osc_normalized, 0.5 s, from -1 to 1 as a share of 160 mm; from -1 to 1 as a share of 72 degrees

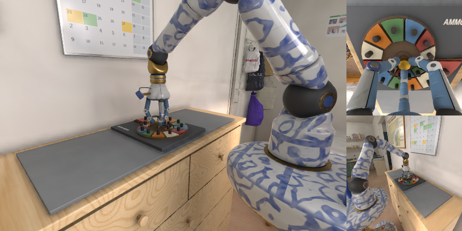R 504 111 60, 0 -1 -100, 87 -50 0, 22, tips 0 -19 147, 16 10 146, -17 10 147. Base. Camera 30 575 266, 63 -73 -27, -76 -65 2

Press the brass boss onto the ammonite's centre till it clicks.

[0.001, -0.002, -0.069, -0.001, 0.007, 0.000, 0.89, 0.000, 0.000, 0.000, 0.000, 0.000, 0.000, 0.000, 0.000, 0.000, 0.000, 0.000, 0.000]
